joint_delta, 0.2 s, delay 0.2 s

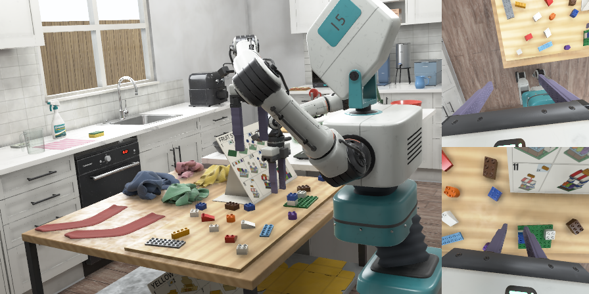R joints 109 50 -116 95 -78 79 -131, 489 -285 87, 0 0 -100, -12 -99 0, 45. L joints 154 40 -112 104 141 -101 60, 326 181 371, 0 0 -100, 0 -100 0, 128. Torso joints 373. Base. Camera -375 1425 657, 53 -82 -20, -85 -53 -8

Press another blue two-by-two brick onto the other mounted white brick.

R455369506335537484617501 L499501499502499502500500 T501 B500500500
